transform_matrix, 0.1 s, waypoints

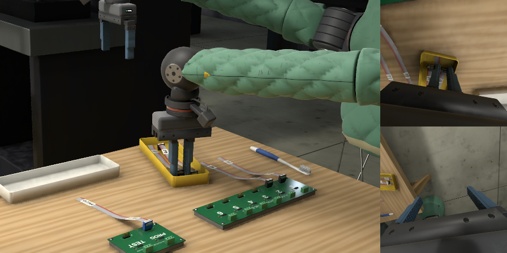R 729 -418 186, 0 0 -100, 0 -100 0, 110. L 833 10 26, 0 0 -100, 96 -27 0, 17. Camera 1550 973 511, -58 -75 -31, -80 60 4
right matrix: 1.000 0.000 -0.002 0.729 0.000 -1.000 0.002 -0.418 -0.002 -0.002 -1.000 0.186; gripper: 0.110
left matrix: 0.274 0.962 0.001 0.833 0.962 -0.274 0.002 0.010 0.003 0.000 -1.000 0.026; gripper: 0.017

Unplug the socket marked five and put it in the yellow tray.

right matrix: 1.000 -0.001 -0.001 0.729 -0.001 -1.000 0.001 -0.418 -0.001 -0.001 -1.000 0.186
left matrix: 0.272 0.962 0.003 0.833 0.962 -0.272 -0.001 0.010 0.000 0.004 -1.000 0.022; gripper: 0.021
